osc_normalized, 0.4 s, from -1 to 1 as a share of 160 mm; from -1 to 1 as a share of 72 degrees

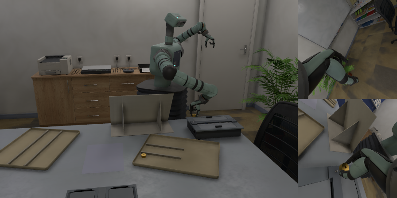R 325 -362 133, 0 0 -100, -97 24 0, 11, tips 13 23 104, 12 56 105, 6 38 52. L 262 463 489, 0 0 -100, -100 0 0, 34, tips 12 -7 105, 12 -72 105, 5 -37 62. Base. Camera 632 -1883 742, -36 88 -31, 92 38 0

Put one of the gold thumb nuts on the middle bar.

[0.005, 0.002, -0.034, 0.001, 0.003, -0.003, 1.00, 0.000, 0.000, 0.000, 0.000, 0.000, 0.000, 0.000, 0.000, 0.000, -0.002, 0.000, 0.002, 0.000, 0.000, 0.000, 0.15, 0.000, 0.000, 0.000, 0.000, 0.000, 0.000, 0.000, 0.000, 0.000, 0.000, 0.000, 0.000]
